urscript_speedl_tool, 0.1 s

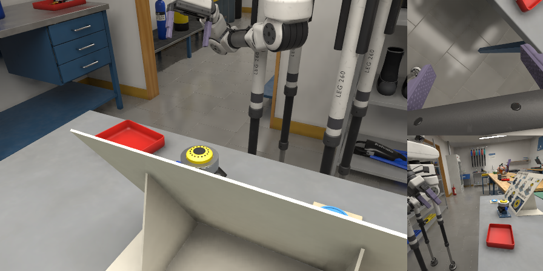R -53 262 956, -13 87 -47, -85 -34 -39, 110. Camera 462, -1 53 85, 100 3 0

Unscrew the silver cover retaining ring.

speedl(in_tool([0.000, -0.002, 0.000, 0.00, 0.00, 0.00]), a=5)
rq_move(14)
